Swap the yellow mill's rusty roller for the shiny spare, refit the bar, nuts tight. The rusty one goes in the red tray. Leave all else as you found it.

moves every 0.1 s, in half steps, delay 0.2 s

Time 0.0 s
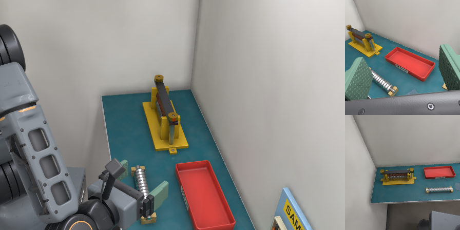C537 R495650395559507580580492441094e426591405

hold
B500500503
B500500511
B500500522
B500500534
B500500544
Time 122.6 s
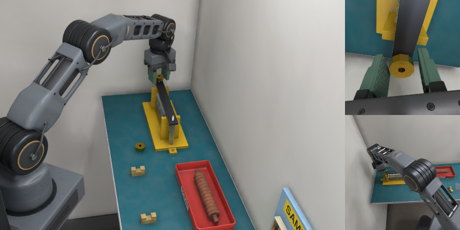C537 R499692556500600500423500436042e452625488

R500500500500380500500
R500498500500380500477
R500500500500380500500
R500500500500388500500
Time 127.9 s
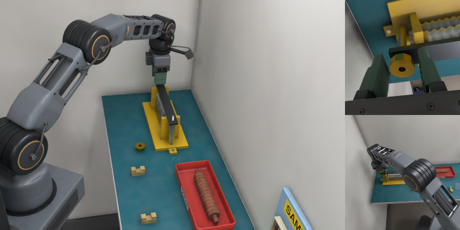C537 R499693556500600500531500405042e452625489

hold
R500500500500496500500
hold
hold
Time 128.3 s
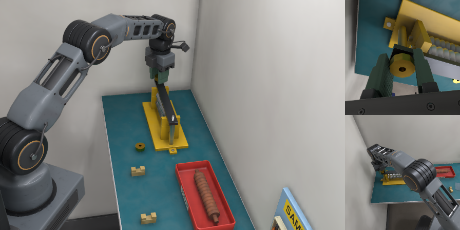C537 R499693556500600500568500427031e452625489

hold
R500500500500548500500
R500500500500596500500
R500500500500620500500
R500500500500620500500
R500500500500618500500
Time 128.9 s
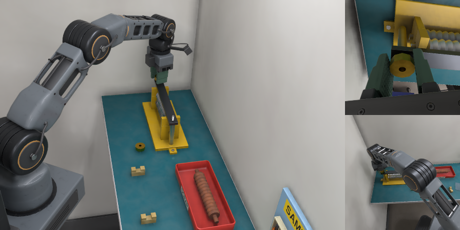C537 R499693556500600500540500408031e452625489

R501500498500620500500
R501500498500620500500
R500500497500620500500
R500500497500620500500
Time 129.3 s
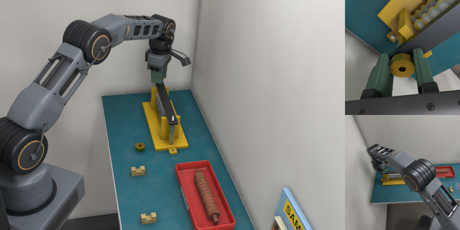C537 R499693557500600500457500410031e452625489

R500500497500620500500
R500500497500620500500
R500500497500620500500
R498500496500620500500
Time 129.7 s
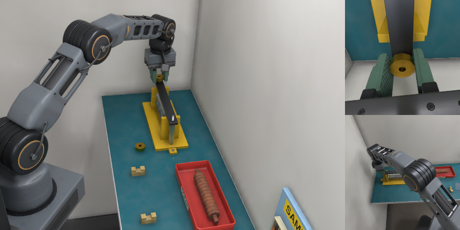C537 R499693557500600500403500474031e452625489

R498500496500620500500
R498500496500622500500
R498500496500620500500
R497500498500620500500
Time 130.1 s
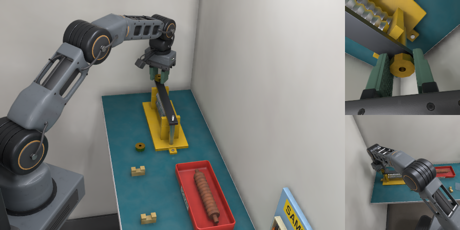C537 R499693557500600500418500557031e452625489

R497500498500620500511
R497500498500620500500
R497500498500612500500
R497500498500572500500
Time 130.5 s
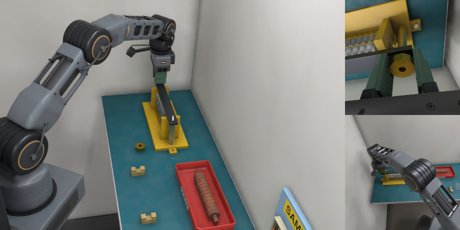C537 R499693557500600500491500600031e452625489

R497500498500520500500
R500500500500456500500
R502500501500408500500
R500500500500386500500
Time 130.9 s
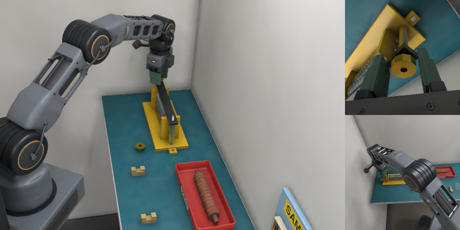C537 R498693556500600500541500591042e452625488

R500500500500382500500
R500500500500380500500
R500500500500378500500
R500500500500380500500
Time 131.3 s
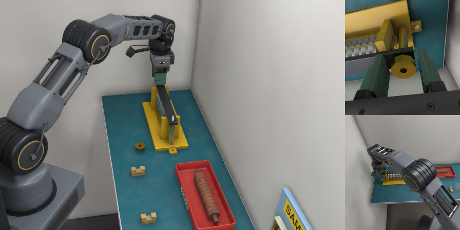C537 R499693556500600500469500595042e452625488

R500498500500380500500
R500500500500380500500
R500500500498380499500
R500500500498380499500
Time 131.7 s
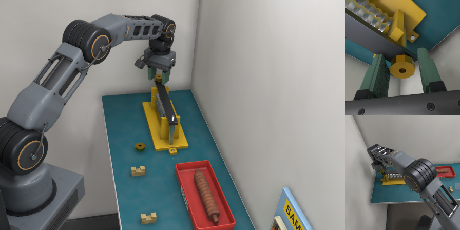C537 R499693556500600500407500538042e452625488

R499500502500380500500
R500500500500380500500
R500500500500380500500
R500500500500380500500
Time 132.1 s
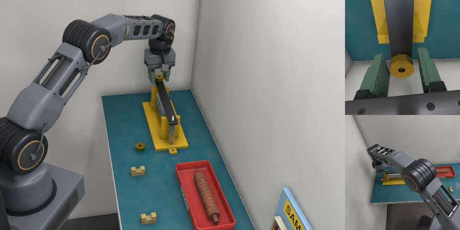C537 R498693556500600500411500454042e452625489

R500500500500380500500
R500500500500380500500
R500500500500382500477
R500500500500380500500
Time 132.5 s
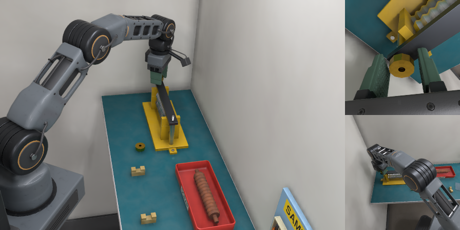C537 R499693556500600500478500402042e452625489

R500500500500386500500
R500500500500426500500
hold
hold
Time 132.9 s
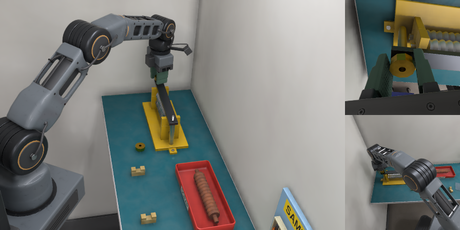C537 R499693556500600500558500419031e452625489

hold
hold
hold
R500500500500548500500
R500500500500596500500
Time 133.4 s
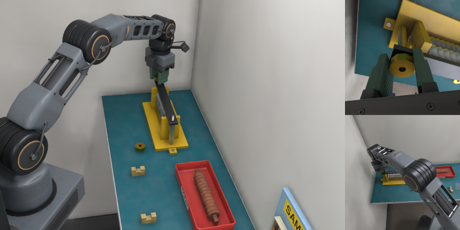C537 R499693556500600500568500426030e452625489

R500500500500618500500
R500500500500620500500
R500500500500620500500
R501500498500620500500
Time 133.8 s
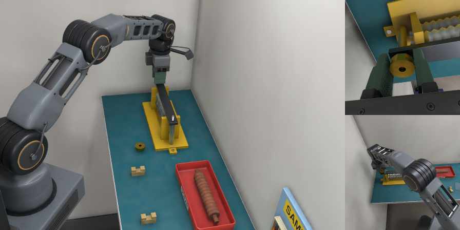C537 R498693557500600500509500400030e452625489

R501500498500620500500
R500500497500620500500
R500500497500620500500
R500500497500620500500
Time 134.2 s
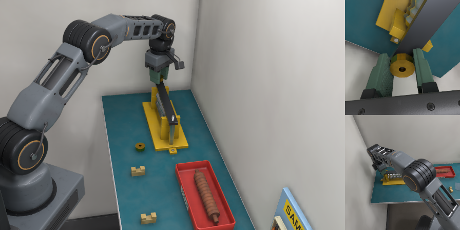C537 R499693557500600500430500428030e452625489

R500500497500620500500
R500500497500620500500
R498500496500620500500
R498500496500620500500
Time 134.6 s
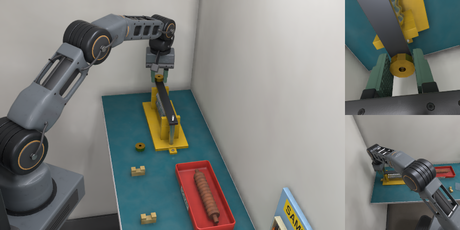C537 R499693557500600500400500507030e452625489

R498500496500622500500
R498500496500622500500
R497500498500620500500
R497500498500620500511
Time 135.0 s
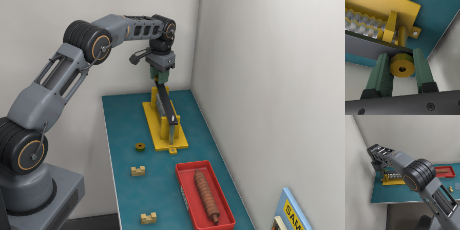C537 R499693557500600500441500581030e452625489

R497500498500618500500
R497500498500610500500
R498498499500572500500
R500500500500522500500
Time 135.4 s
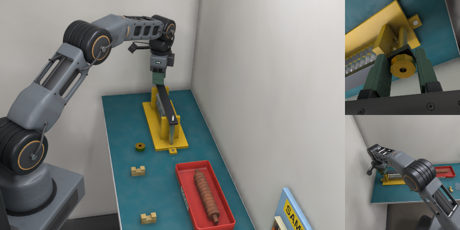C537 R499693556500600500522500598040e452625489

R500500500500458500500
R500500500500408500500
R500500500500384500500
R500500500500380500500
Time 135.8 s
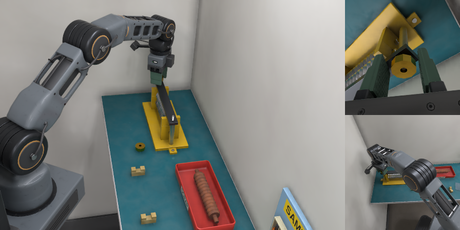C537 R498693556500600500522500598041e452625489

R500500500500380500500
R500500500500380500500
R500500500500380500500
R500500500500380500500
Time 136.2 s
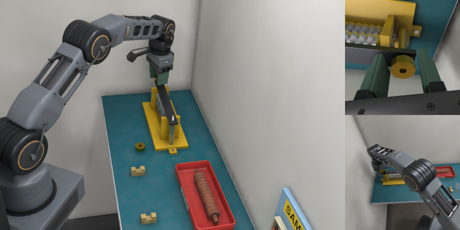C537 R498693556500600500440500580041e452625489

R500500500500380500500
R500500500500380500500
R500500500500380500500
R500500500500380500500
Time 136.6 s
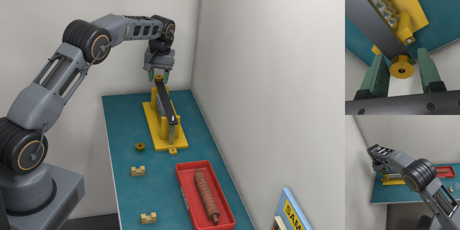C537 R498693556500600500400500506041e452625488

R500500500500380500500
R500500500500380500500
R500500500500380500500
R500500500500380500500
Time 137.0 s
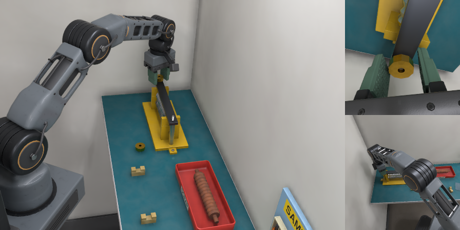C537 R498693556500600500431500428041e452625488

R500498500500380500500
R500500500500382500477
R500500500500380500500
R500500500500388500500
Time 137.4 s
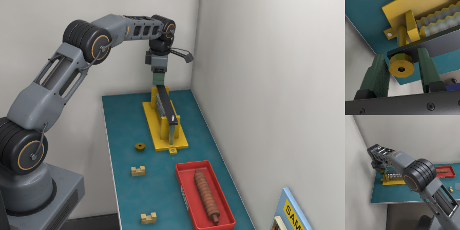C537 R498693556500600500510500400041e452625489

R500500500500428500500
R500500500500472500500
hold
hold
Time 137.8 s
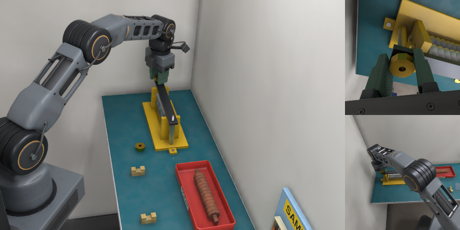C537 R498693556500600500567500426031e452625489

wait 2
R500500500500548500500
R500500500500596500500
R500500500500618500500
R500500500500618500500
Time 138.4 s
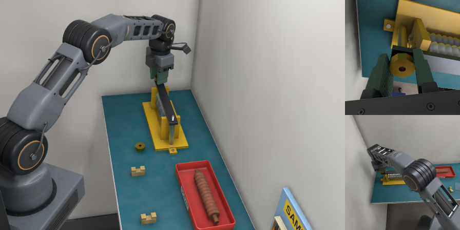C537 R498693556500600500550500413031e452625489

R501500498500618500500
R501500498500620500500
R501500498500620500500
R501500498500620500500
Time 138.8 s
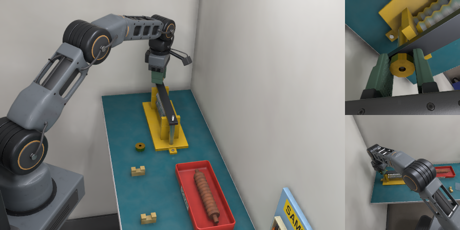C537 R498693557500600500467500406031e452625489

R500500497500620500500
R500500497500620500500
R500500497500620500500
R498500496500622500500
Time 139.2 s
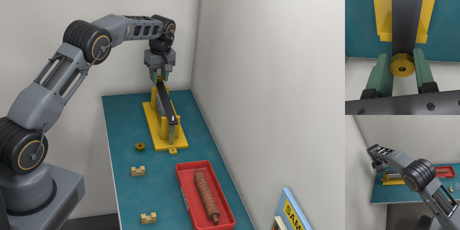C537 R499693557500600500407500464031e452625489

R498500496500620500500
R498500496500620500500
R498500496500620500500
R498500496500620500500
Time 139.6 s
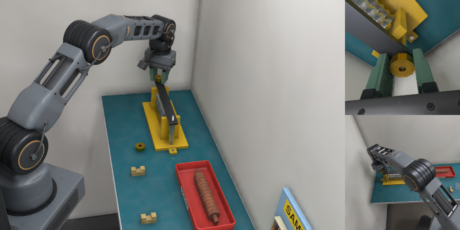C537 R499693557500600500412500548031e452625489

R498500496500620500500
R497500498500620500511
R497500498500620500500
R497500498500612500500
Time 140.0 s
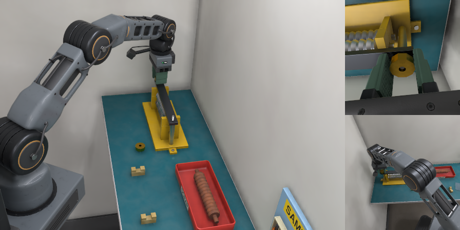C537 R499693557500600500480500598031e452625489

R496500499500572500500
R497498500500520500500
R500500500500456500500
R500500500500408500500
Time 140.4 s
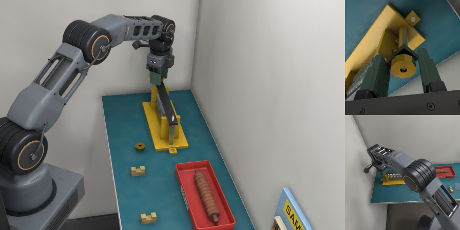C537 R498693556500600500542500591042e452625489

R500500500500384500500
R500500500500380500500
R500500500500380500500
R500500500500380500500
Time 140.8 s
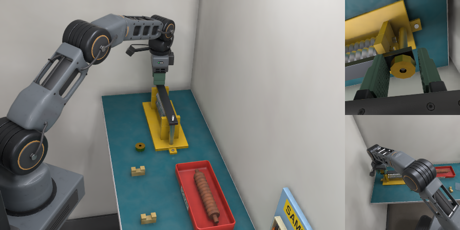C537 R498693556500600500479500598042e452625489

R500500500500380500500
R500500500500380500500
R501500498500380500500
R500500500500380500500
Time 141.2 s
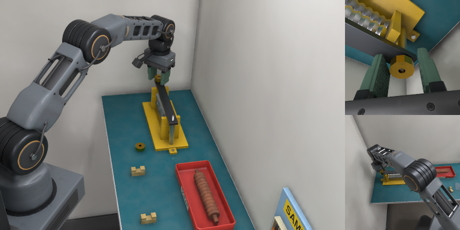C537 R498693556500600500412500547042e452625489

R500500500500380500500
R500500500498380499500
R500500500498380499500
R500500500500380500500
